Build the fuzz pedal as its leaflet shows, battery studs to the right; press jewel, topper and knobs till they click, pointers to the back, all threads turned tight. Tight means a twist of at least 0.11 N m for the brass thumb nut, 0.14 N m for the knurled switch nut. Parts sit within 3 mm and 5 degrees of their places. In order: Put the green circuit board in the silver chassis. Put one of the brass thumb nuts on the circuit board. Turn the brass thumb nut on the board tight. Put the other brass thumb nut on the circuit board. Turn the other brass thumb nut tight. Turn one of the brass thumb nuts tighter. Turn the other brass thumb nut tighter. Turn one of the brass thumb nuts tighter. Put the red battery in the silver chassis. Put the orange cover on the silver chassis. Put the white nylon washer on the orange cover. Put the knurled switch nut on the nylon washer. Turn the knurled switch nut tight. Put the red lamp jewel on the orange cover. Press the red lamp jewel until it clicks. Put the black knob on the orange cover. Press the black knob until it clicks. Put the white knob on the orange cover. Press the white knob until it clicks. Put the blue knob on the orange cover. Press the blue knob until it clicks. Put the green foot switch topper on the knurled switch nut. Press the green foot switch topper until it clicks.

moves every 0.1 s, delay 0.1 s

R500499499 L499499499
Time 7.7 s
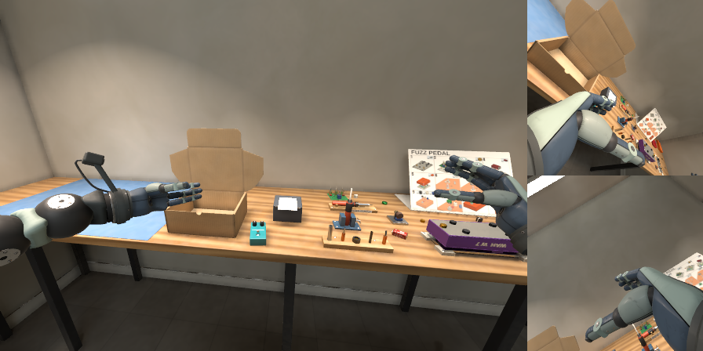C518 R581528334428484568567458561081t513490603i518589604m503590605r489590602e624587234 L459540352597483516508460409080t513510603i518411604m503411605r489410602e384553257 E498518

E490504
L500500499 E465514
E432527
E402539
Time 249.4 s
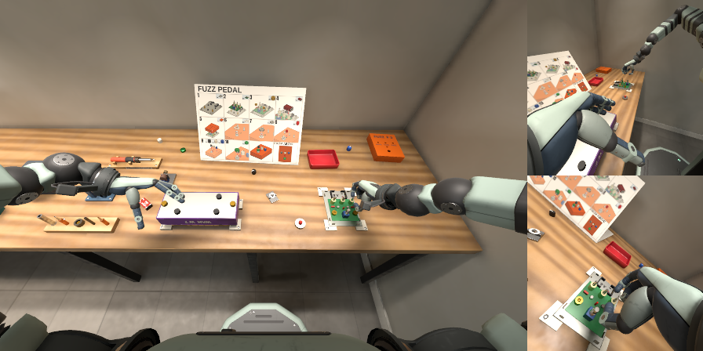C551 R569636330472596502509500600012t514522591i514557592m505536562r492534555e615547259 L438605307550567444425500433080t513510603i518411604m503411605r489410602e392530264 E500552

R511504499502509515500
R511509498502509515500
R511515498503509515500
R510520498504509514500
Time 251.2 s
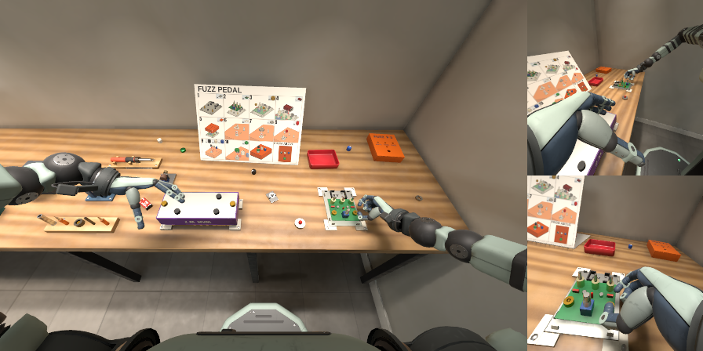C551 R576649331439577521533500594012t514522591i514557592m505536562r492534555e624572245 L438605307549567444425500433080t513510603i518411604m503411605r489410602e392530265 E500552

hold
hold
R501505499
R500510499
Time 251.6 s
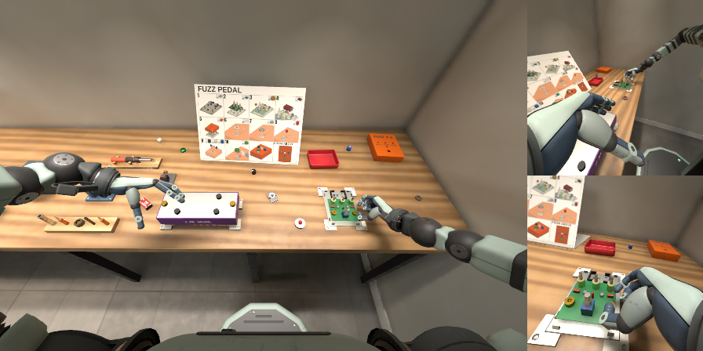C551 R576650331439577521533500594012t514522591i514557592m505536562r492534555e624571246 L438605307549567444425500433080t513510603i518411604m503411605r489410602e392530265 E500552

R498512499
R498511500
R499509499
R500507499
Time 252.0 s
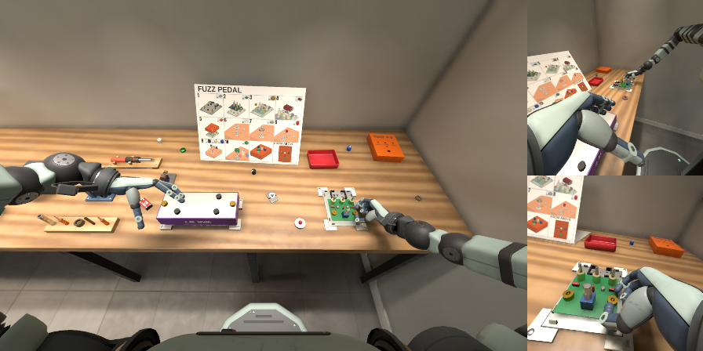C551 R576655330439577521533500594012t514522591i514557592m505536562r492534555e622570253 L438605307549567444425500433080t513510603i518411604m503411605r489410602e392530264 E500552

R500503499
hold
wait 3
R500500499
hold
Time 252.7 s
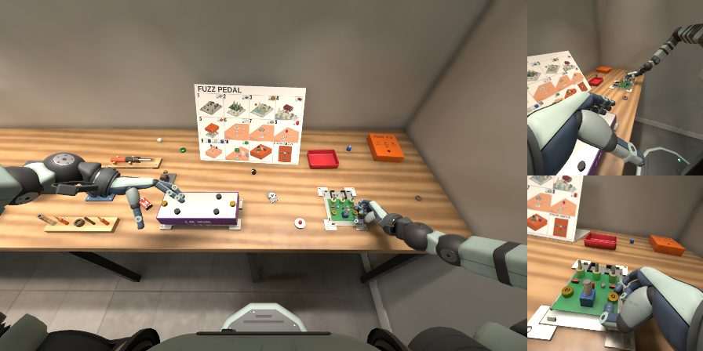C551 R576656331439576521533500594011t514522591i514557592m505536562r492534555e622570254 L438605307549567444425500433080t513510603i518411604m503411605r489410602e392530265 E500552

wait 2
Rt501503500i501497500
Rt501505500i501495500
hold
Ri500495500
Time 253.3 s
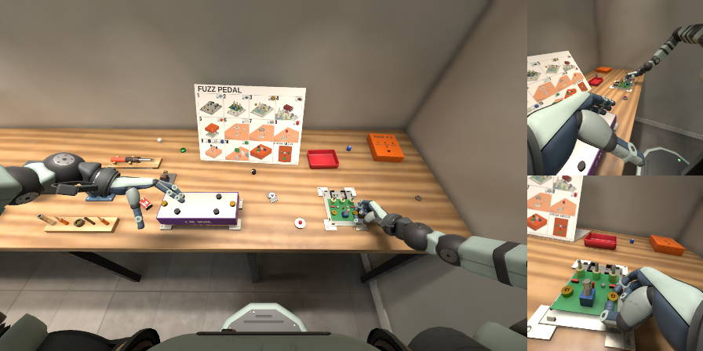C551 R576656331439576521533500594005t515527591i515553592m505536562r492534555e622570254 L438605307549567444425500433080t513510603i518411604m503411605r489410602e392530264 E500552

Ri500501500
Rt500500498i500496498
Rt501509494i502488493m500500498r500500498
Rt502516490i504481489m500500497
Rt502518489i504481487r500500497
Rt503519489i505479487m500500497
Rt503520488i505479486r500500498
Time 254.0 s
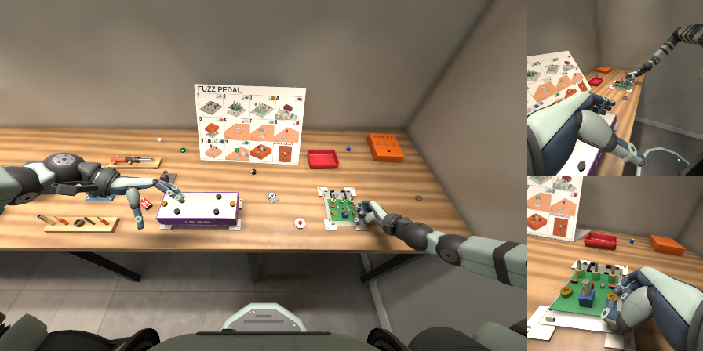C551 R576656331439576521533500594004t515527590i515551592m505536558r492534552e622570254 L438605307549567444425500433080t513510603i518411604m503411605r489410602e392530264 E500552

Rm500500497r500500498
R499500498r500500498
R499500498500503500500
R499500498500508500500m500500498r500500498
R499500498500511500500
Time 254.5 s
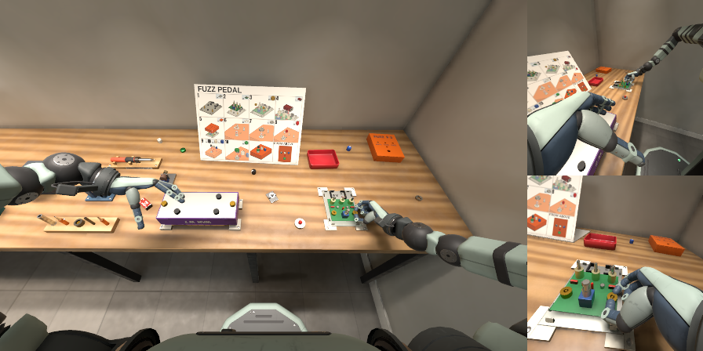C551 R576656331440576525538500592003t514528590i515552592m505536555r492534550e622571254 L438605307549567444425500433080t513510603i518411604m503411605r489410602e392530265 E500552

R499500498500513500500
R499500498500513500500i505479484m500501498r500501498
R499500498500513500500
R500500499500513500500
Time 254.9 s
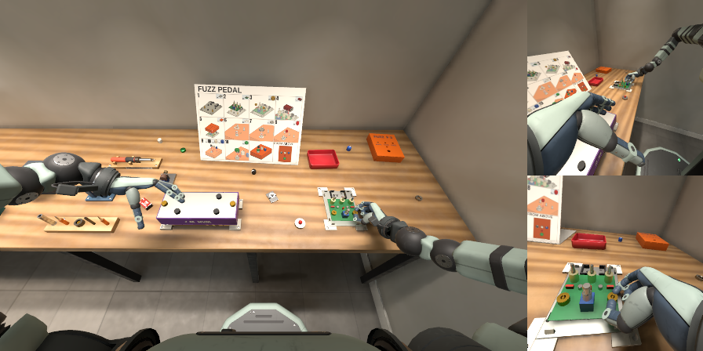C551 R576656331446576535554500584003t513528589i515552593m505537553r492535547e622571255 L438605307549567444425500433080t513510603i518411604m503411605r489410602e392530265 E500552

R500500499500513500500
R500500499500513500500t505519489m500501500r500501500
R500500499500514500500
R500500499500514500500
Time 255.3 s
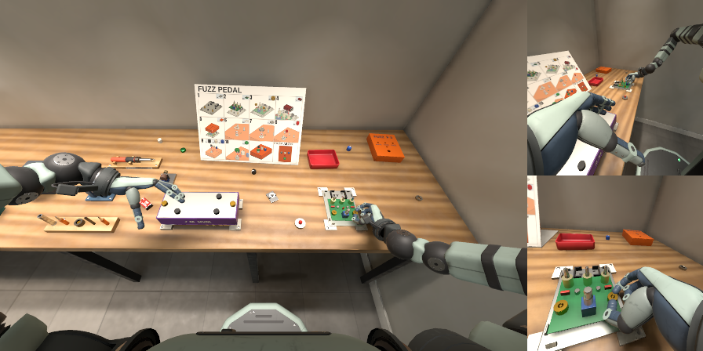C551 R576656331452576543567500574003t512529589i515552593m505538553r492536547e620572259 L438605307549567444425500433080t513510603i518411604m503411605r489410602e392530265 E500552

R500500499500513499500
R501500499501511499500t507518491i505478482
hold
R501500499
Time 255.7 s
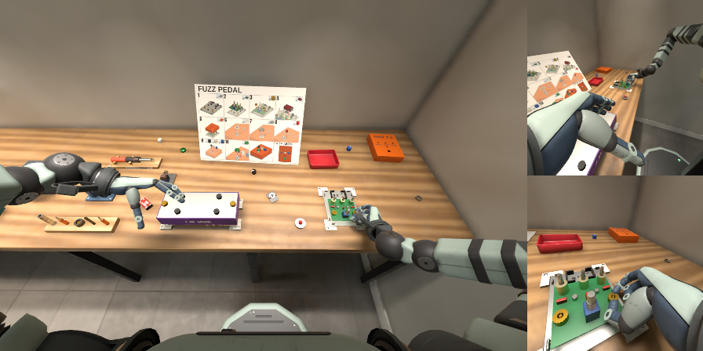C551 R576656331461577551579499562003t511529588i515552593m505538553r492536547e619572264 L438605307550567444425500433080t513510603i518411604m503411605r489410602e392530265 E500552

hold
hold
Rt504509496i502487492
Rt500501500i500499500
Rt500499500i500501500
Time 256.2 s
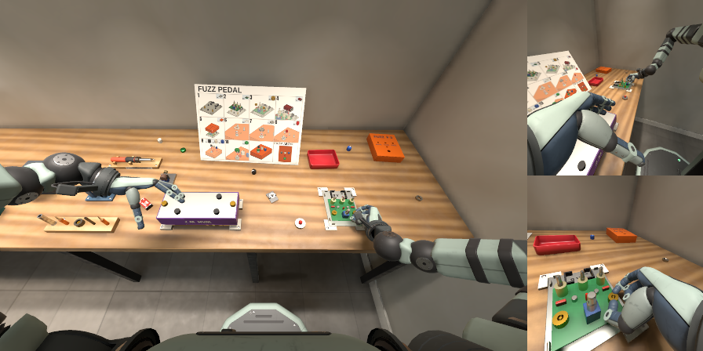C551 R576656331461577551579499562004t511528588i515552593m505538553r492536547e619572264 L438605307550567444425500433080t513510603i518411604m503411605r489410602e392530265 E500552

hold
Rt500499500i500501500
Rt500498500i500501500
Rt499495501i500504500
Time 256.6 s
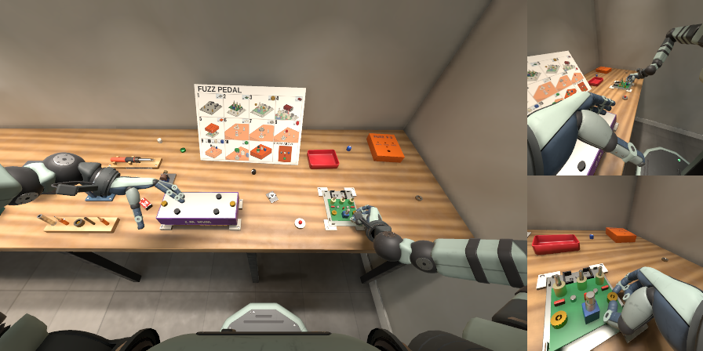C551 R576656331461577551579499561006t511527588i515554593m505538553r492536547e618572264 L438605307549567444425500433080t513510603i518411604m503411605r489410602e392530264 E500552

Rt499496500
Rt502498501i500503499m500499504r500499503
Rt503499501m500500505r500498505
Ri500500499m500500505r500498506
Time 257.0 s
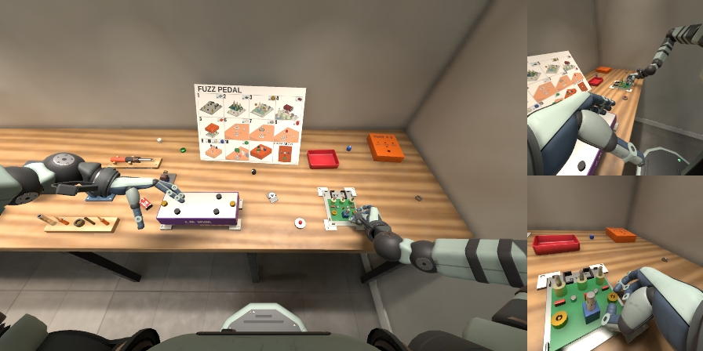C551 R576656331461577551579499561012t512523589i515557593m505537556r492535550e618572264 L438605307549567444425500433080t513510603i518411604m503411605r489410602e392530264 E500552

Rt502499501m500500505r500499505
Rm500499504
Rm500499503
Rr500500501
R500500499500497500500m500500501
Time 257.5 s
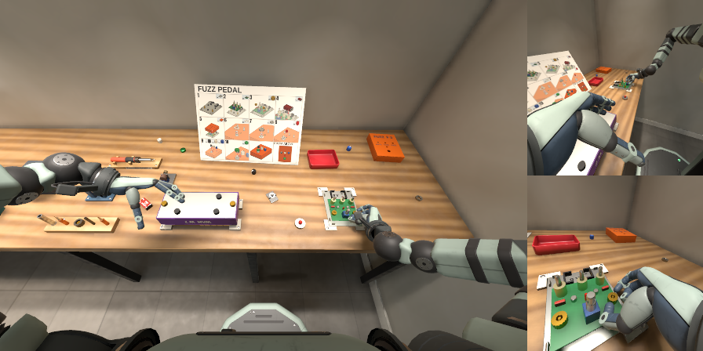C551 R576656331461576551579499561012t514522590i515557592m505537562r492534555e618572264 L438605307549567444425500433080t513510603i518411604m503411605r489410602e392530264 E500552

R500500499500490500500i500499499
R501500499500486501500
R501499499500485501500
R501499499500485500500
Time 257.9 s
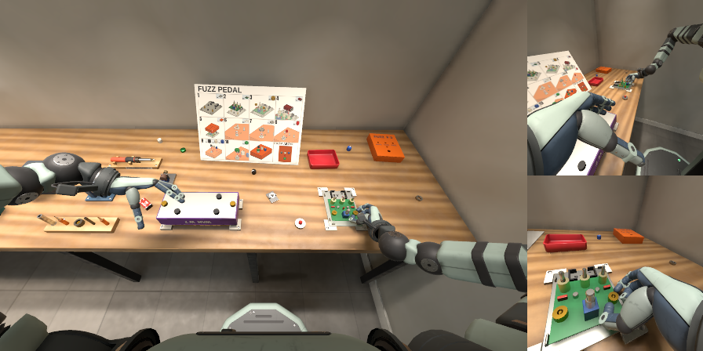C551 R576656331452576543567500575012t514522590i515556591m505537562r492534555e620571259 L438605307549567444425500433080t513510603i518411604m503411605r489410602e392530265 E500552

R500500499500485500500e505500488
R500500500500485500500
R500499500500485500500
R501499499500485500500
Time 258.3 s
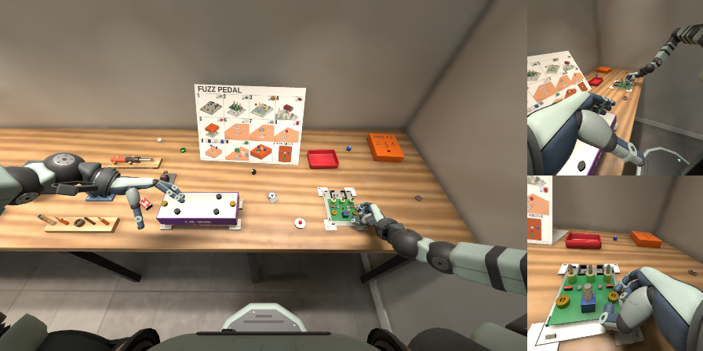C551 R576656331444576533550500586012t514522590i515556591m505537562r492534555e622571255 L438605307549567444425500433080t513510603i518411604m503411605r489410602e392530265 E500552

R501499499500485500500
R500499500500488500500
hold
R500499499
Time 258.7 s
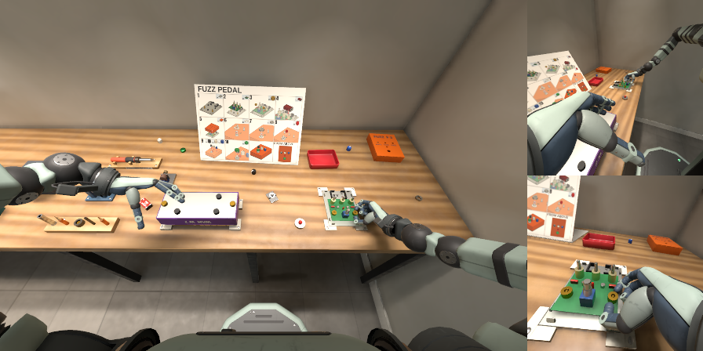C551 R576656331439576521533500594012t514522590i515556591m505537562r492534555e622570255 L438605307549567444425500433080t513510603i518411604m503411605r489410602e392530265 E500552

hold
hold
Rt501503500i500497501
Rt501505500i500496501
Ri500495500
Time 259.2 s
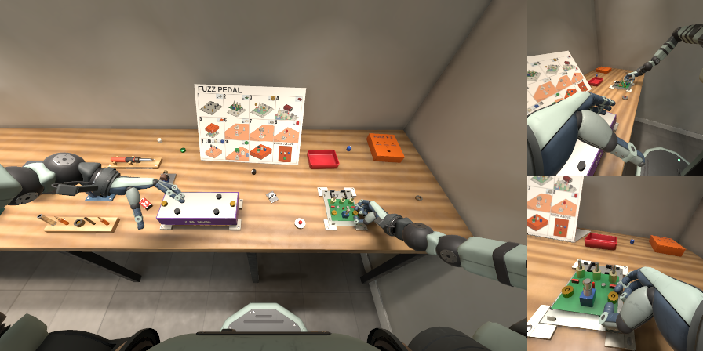C551 R576656331439576522533500594010t514524591i515555592m505537562r492534555e622570254 L438605307549567444425500433080t513510603i518411604m503411605r489410602e392530265 E500552

hold
Ri500500499
hold
Rt501505497i502491496m500500499r500500499
Rt501513492i503483491m500500497r500500498
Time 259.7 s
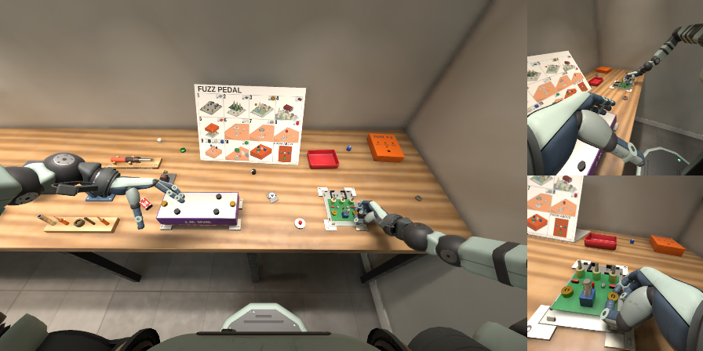C551 R576656331439576521533500594005t515527590i515554592m505537562r492534555e622570254 L438605307549567444425500433080t513510603i518411604m503411605r489410602e392530264 E500552

Rt502518488i504479486r500500497
Rm500500497
Rt502520488i503479486m500500497r500500498
Rr500500498
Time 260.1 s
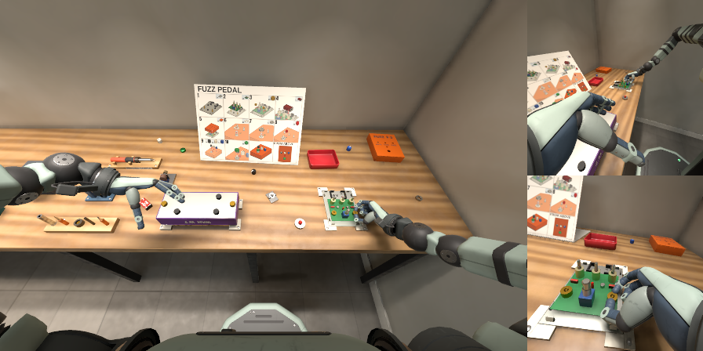C551 R576656330439576521533500594004t515528590i516552592m505537559r492534552e622570254 L438605307549567444425500433080t513510603i518411604m503411605r489410602e392530264 E500552

Rm500500497r500500498
Rr500500498
hold
R500500498500503500500i505479485m500500498r500500498
R499500498500508500500
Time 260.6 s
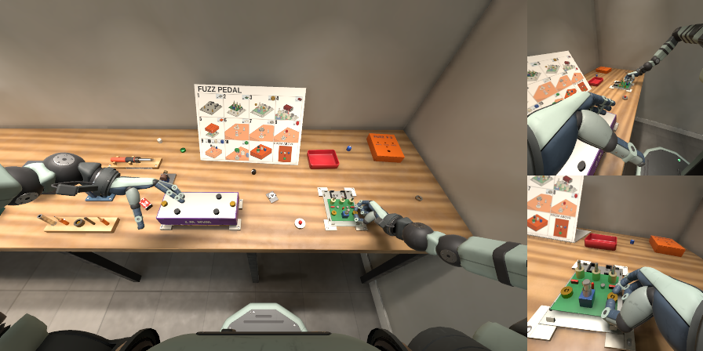C551 R576656331439576523534500594004t515528590i515552592m505537555r492534549e622570254 L438605307549567444425500433080t513510603i518411604m503411605r489410602e392530264 E500552

R499500498500512500500
R500500498500513500500m500501499r500501499
R500501498500513500500
R500501498500513500500
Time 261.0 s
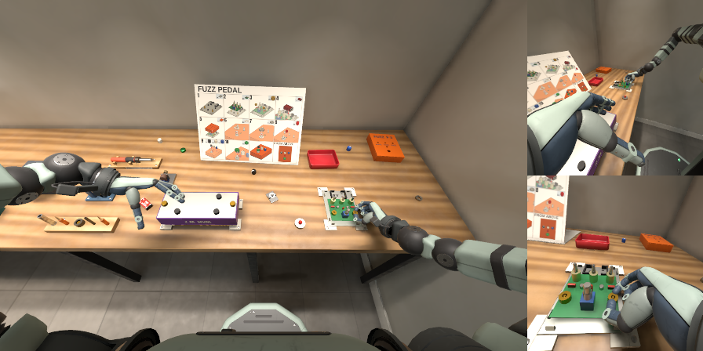C551 R576656331443576532548499588004t513528590i515552593m505537553r492534548e622571255 L438605307549567444425500433080t513510603i518411604m503411605r489410602e392530265 E500552

R500501498500513500500
R501501498499513500500i505478483r500501499
R501501498499513500500
R501501498500514499500
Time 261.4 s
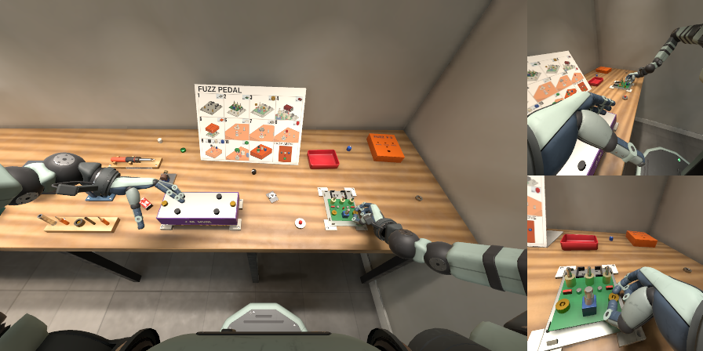C551 R576656331450576541564500577004t511529589i515552593m505538553r492535547e621571258 L438605307550567444425500433080t513510603i518411604m503411605r489410602e392530265 E500552

R501501499500514499500t507518490r500501500
R501501499500514500500
R501500499501510500500
hold
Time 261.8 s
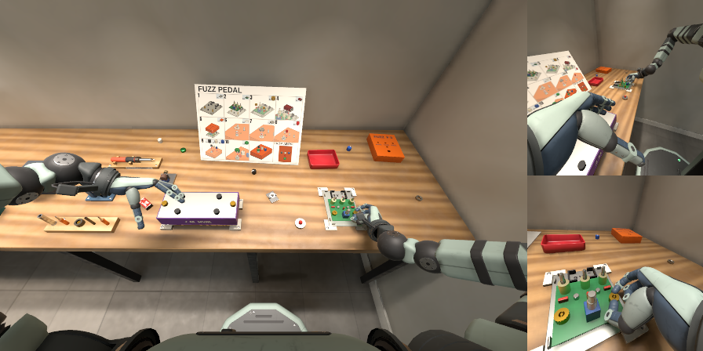C551 R576656331460576551578500563003t510529588i516552593m505538553r492536547e619572264 L438605307550567444425500433080t513510603i518411604m503411605r489410602e392530265 E500552

R502500498500502500500t509517492i504478481
hold
hold
hold
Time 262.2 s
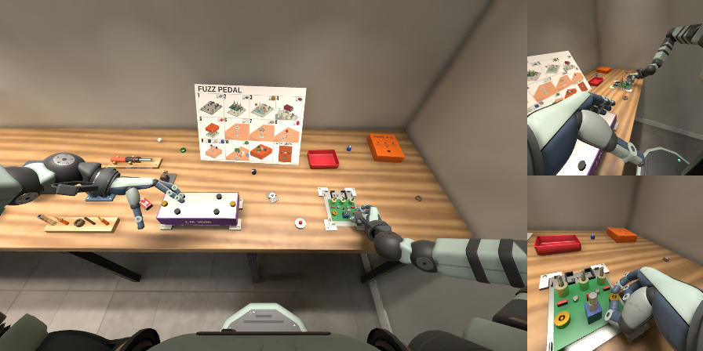C551 R576656331460576551579500562003t510529588i516552593m505538553r492536547e619572264 L438605307550567444425500433080t513510603i518411604m503411605r489410602e392530264 E500552

R501500499500500500500
hold
Rt510517493
hold
R500500499500500500500
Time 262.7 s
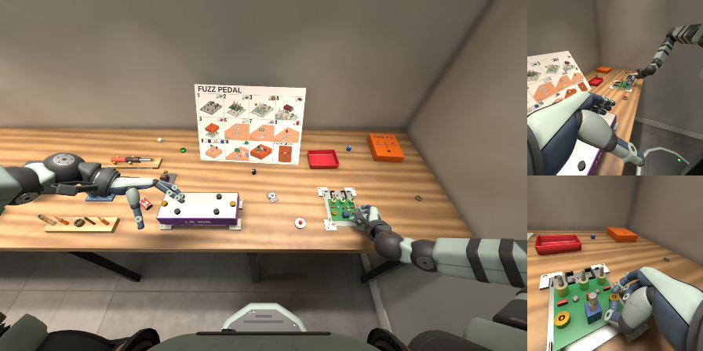C551 R576656331460576551578500562003t511529588i516552593m505538553r492536547e619572264 L438605307549567444425500433080t513510603i518411604m503411605r489410602e392530264 E500552

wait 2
Rt510518491i505478481
Rt507513495i503483487
Rt502504499i501494497
Rt499500499i501500500
